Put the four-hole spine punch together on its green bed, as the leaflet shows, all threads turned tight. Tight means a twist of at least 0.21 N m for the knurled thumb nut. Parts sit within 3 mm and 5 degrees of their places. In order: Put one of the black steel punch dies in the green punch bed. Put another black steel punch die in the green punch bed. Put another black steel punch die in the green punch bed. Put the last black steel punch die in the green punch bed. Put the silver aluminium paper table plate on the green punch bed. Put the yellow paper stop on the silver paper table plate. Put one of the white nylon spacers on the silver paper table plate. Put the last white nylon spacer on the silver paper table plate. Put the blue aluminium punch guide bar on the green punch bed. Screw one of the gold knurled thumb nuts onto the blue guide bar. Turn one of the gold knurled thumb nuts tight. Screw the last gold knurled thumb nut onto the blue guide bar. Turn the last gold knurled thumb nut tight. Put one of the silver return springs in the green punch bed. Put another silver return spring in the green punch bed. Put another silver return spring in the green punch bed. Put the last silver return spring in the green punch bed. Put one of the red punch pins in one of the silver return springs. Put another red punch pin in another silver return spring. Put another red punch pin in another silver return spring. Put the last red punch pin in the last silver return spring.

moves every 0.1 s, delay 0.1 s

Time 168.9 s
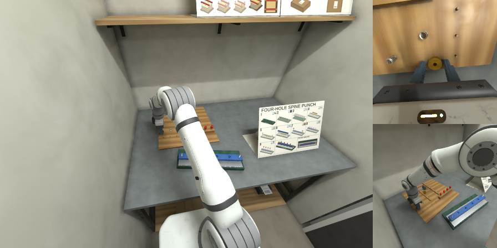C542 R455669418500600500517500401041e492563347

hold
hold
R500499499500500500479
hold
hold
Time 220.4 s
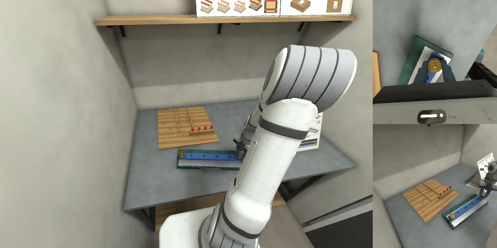C542 R572656361499600500551500414029e547525308

R500500500501504500500
R500500500500524500500
R500500500500545500500
R500500500500554500500
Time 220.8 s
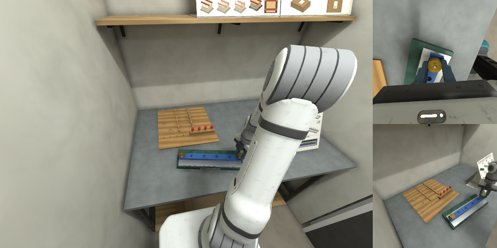C542 R572656361500600501519501402029e547525308

R500500500499556500500
R500500500500556500500
R500500500500556500500
R500500500499556501500
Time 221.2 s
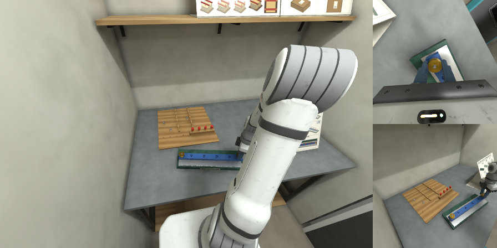C542 R572656361500600501440501420029e547525308

R500500500499557501500
R500500500499557500500
R500500500499556500500
R500500500500556501500
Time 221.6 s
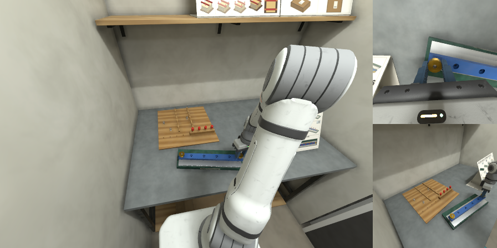C542 R572657361500600501400500492029e547525308

R500500500500556501500
R500500500499557501500
R500500500499557501500
R500500500500556501500
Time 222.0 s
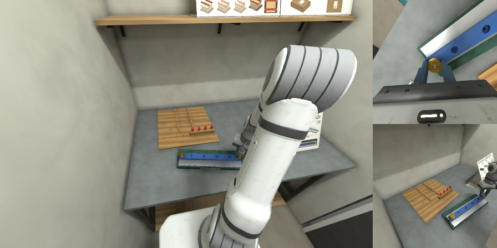C542 R572657361500600500428500570029e547525308

R500500500500556500500
R500500500500556500500
R500500500500556500500
R499500500500557500500
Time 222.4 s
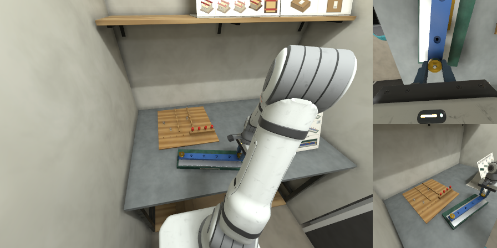C542 R572657361500600501504499600029e547525308

R499500500500557501500
R499500500499556501500
R499500500499556500500
R500500500500556500500
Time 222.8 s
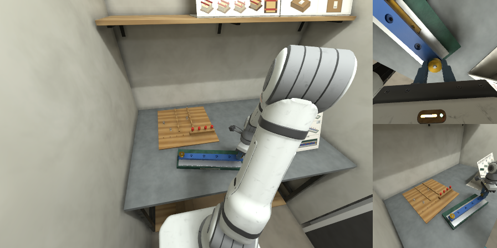C542 R572657361500600501578500563029e547525308

R500500500500556501500
R500500500500557501500
R500500500499553500500
R500500500499533500500
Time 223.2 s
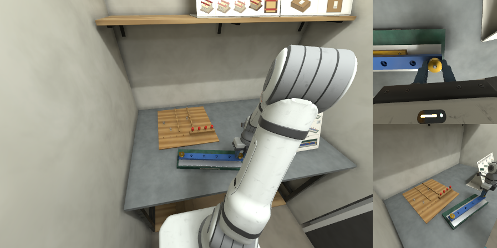C542 R572657361500600501599500486029e547525308

hold
hold
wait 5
R500501500500500500512
hold
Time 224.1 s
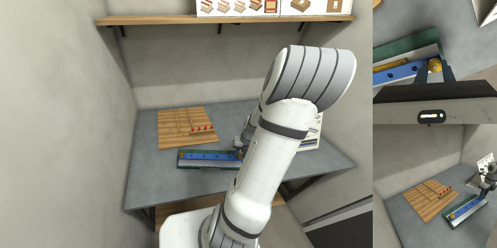C542 R572657361500600500597500476029e547525308

hold
hold
R500499500500488500500
R500499500500465500500
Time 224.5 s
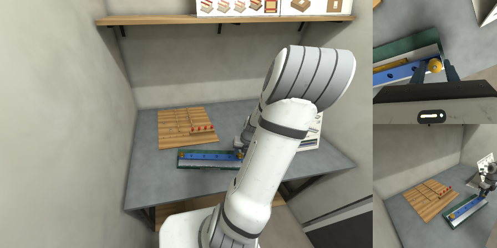C542 R572657361500600500598500478041e547525308

R500500500501449500500
R500500500501444500500
R500500500500444500500
R500500500500444500500
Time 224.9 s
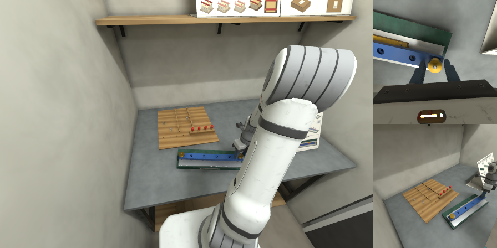C542 R572657361500600501587500550041e547525308

R500500500500444500500
R500499500500444500500
R500499500500444500500
R500500500500443500500
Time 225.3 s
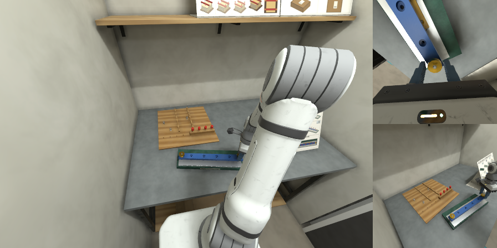C542 R572657361500600501521500598041e547525308

R500500500501443500500
R500500500501444500500
R500500499500444500500
R500500500500444500500
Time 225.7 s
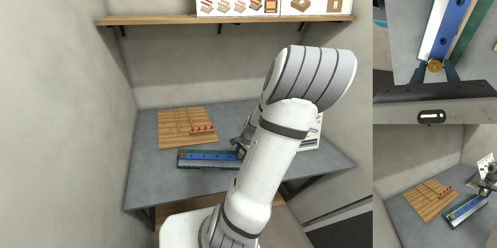C542 R572657361500600501440499580041e547525308

R500500500500444500500
R500500500500444500500
R500500500501443500500
R500500500501443500500
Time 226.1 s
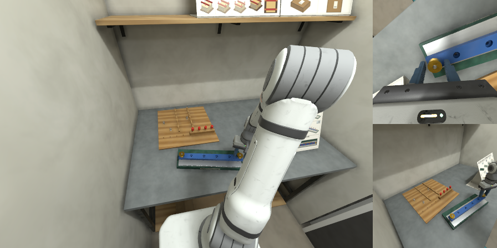C542 R572657361499600500400499509041e547525308

R500500500501444499500
R500500500500444499500
R500499500500444500500
R500499500500444500500
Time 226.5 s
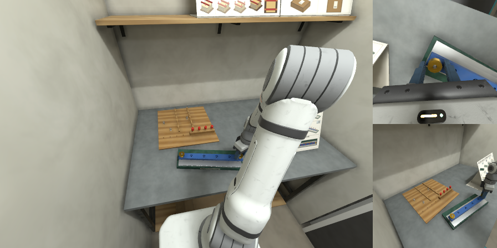C542 R572657361500600500428500431041e547525308

R500500500501444500500
R500500500501444500500
R500500500500444500500
R500500500500443500500
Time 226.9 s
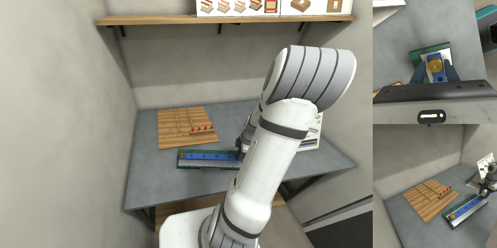C542 R572657361499600501503501400041e547525308

R500500500501456500500
R500500500501479500500
R500500499500495500479
R500500500
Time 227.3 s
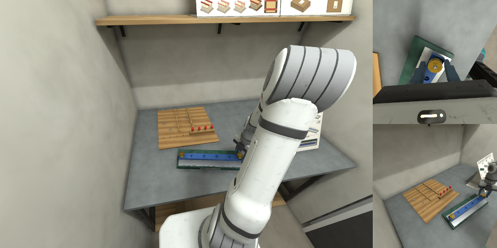C542 R572657361499600501551501414041e547525308

hold
hold
hold
hold
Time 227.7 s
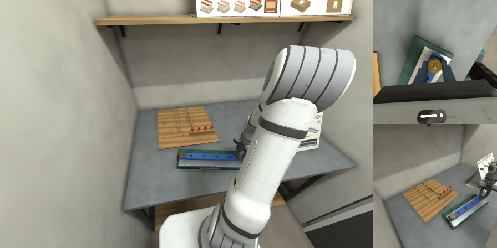C542 R572657361499600500551501414029e547526308

R500500500500513500500
R500500500500535500500
R500500500500550500500
R500500500500555500500
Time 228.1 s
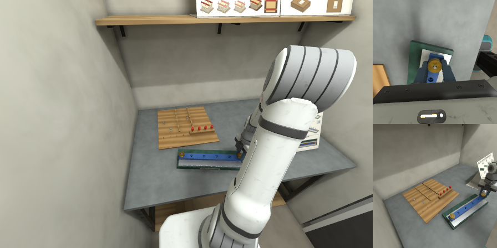C542 R572657361499600501509501400029e547525308

R500500500499556500500
R500500500499557500500
R500500500499557500500
R500500500499556500500
